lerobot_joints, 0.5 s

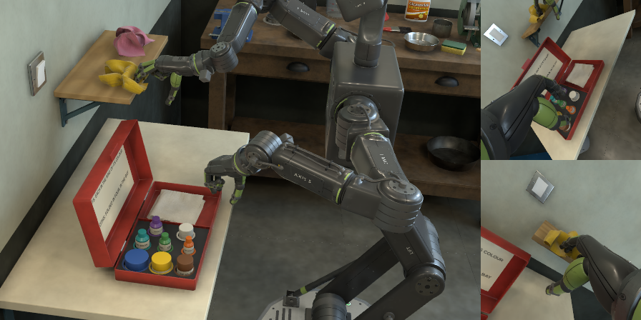R joints 119 14 -114 102 -136 74 -74, 583 2 1139, 52 -2 -86, 86 -4 52, 88, tips 15 -5 124, 23 99 125, 6 98 125, -10 40 66, -21 40 59. L joints 87 104 -78 130 106 -55 -16, 339 337 1054, 8 -6 -100, -78 62 -10, 40, tips 15 -19 124, 24 -74 125, 6 -75 125, -10 -40 66, -22 -39 60. Torso joints 440. Base. Camera 210 1626 1965, 6 -84 -53, -99 -10 5
{"right_j1.pos": 119.4, "right_j2.pos": 13.6, "right_j3.pos": -113.9, "right_j4.pos": 102.4, "right_j5.pos": -135.9, "right_j6.pos": 73.9, "right_j7.pos": -74.1, "right_grip.pos": 92, "right_thumb_x.pos": 15.0, "right_thumb_y.pos": -4.8, "right_thumb_z.pos": 124.3, "right_index_x.pos": 23.5, "right_index_y.pos": 98.7, "right_index_z.pos": 125.2, "right_middle_x.pos": 5.8, "right_middle_y.pos": 97.6, "right_middle_z.pos": 124.8, "right_ring_x.pos": -9.7, "right_ring_y.pos": 40.2, "right_ring_z.pos": 66.4, "right_little_x.pos": -21.3, "right_little_y.pos": 39.5, "right_little_z.pos": 59.3, "left_j1.pos": 86.9, "left_j2.pos": 104.4, "left_j3.pos": -78.4, "left_j4.pos": 129.9, "left_j5.pos": 106.2, "left_j6.pos": -54.6, "left_j7.pos": -15.5, "left_grip.pos": 42, "left_thumb_x.pos": 15.2, "left_thumb_y.pos": -19.5, "left_thumb_z.pos": 124.2, "left_index_x.pos": 23.5, "left_index_y.pos": -74.2, "left_index_z.pos": 125.4, "left_middle_x.pos": 6.1, "left_middle_y.pos": -74.5, "left_middle_z.pos": 125.0, "left_ring_x.pos": -9.8, "left_ring_y.pos": -40.4, "left_ring_z.pos": 66.5, "left_little_x.pos": -21.6, "left_little_y.pos": -38.8, "left_little_z.pos": 59.9, "t1.pos": 440.3, "forward.pos": 0.0, "left.pos": 0.0, "turn_left.pos": 0.0}

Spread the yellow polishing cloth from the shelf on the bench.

{"right_j1.pos": 119.7, "right_j2.pos": 13.3, "right_j3.pos": -114.8, "right_j4.pos": 103.6, "right_j5.pos": -140.0, "right_j6.pos": 75.2, "right_j7.pos": -71.9, "right_grip.pos": 81, "right_thumb_x.pos": 15.1, "right_thumb_y.pos": 0.4, "right_thumb_z.pos": 125.1, "right_index_x.pos": 23.6, "right_index_y.pos": 93.5, "right_index_z.pos": 125.7, "right_middle_x.pos": 6.5, "right_middle_y.pos": 93.4, "right_middle_z.pos": 125.5, "right_ring_x.pos": -9.7, "right_ring_y.pos": 40.2, "right_ring_z.pos": 65.4, "right_little_x.pos": -21.2, "right_little_y.pos": 39.5, "right_little_z.pos": 59.3, "left_j1.pos": 86.9, "left_j2.pos": 104.5, "left_j3.pos": -78.4, "left_j4.pos": 130.0, "left_j5.pos": 106.2, "left_j6.pos": -54.6, "left_j7.pos": -15.6, "left_grip.pos": 42, "left_thumb_x.pos": 15.3, "left_thumb_y.pos": -19.3, "left_thumb_z.pos": 124.2, "left_index_x.pos": 23.3, "left_index_y.pos": -73.6, "left_index_z.pos": 125.4, "left_middle_x.pos": 5.8, "left_middle_y.pos": -73.8, "left_middle_z.pos": 125.0, "left_ring_x.pos": -9.8, "left_ring_y.pos": -40.4, "left_ring_z.pos": 66.6, "left_little_x.pos": -21.4, "left_little_y.pos": -38.8, "left_little_z.pos": 60.0, "t1.pos": 440.3, "forward.pos": 0.0, "left.pos": -0.1, "turn_left.pos": 0.0}
